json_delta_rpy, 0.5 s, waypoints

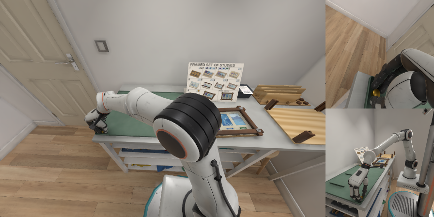R 348 603 27, -1 0 -100, 16 99 0, 15, tips 21 46 177, 34 82 178, 9 83 178, -14 57 94, -30 55 85. Base. Camera 21 170 609, 70 10 -71, 15 -99 0

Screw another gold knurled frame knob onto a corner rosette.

{"arm": {"position": {"x": 0.4, "y": -0.4, "z": 9.7}, "grip": 0.00, "thumb": {"thumb_x": 1.0, "thumb_y": 15.4, "thumb_z": -4.3}, "index": {"index_x": -1.2, "index_y": -3.9, "index_z": -2.7}, "middle": {"middle_x": 0.0, "middle_y": -4.0, "middle_z": -3.0}, "ring": {"ring_x": 0.1, "ring_y": 0.0, "ring_z": -7.7}, "little": {"little_x": 1.5, "little_y": 1.8, "little_z": -7.5}}}
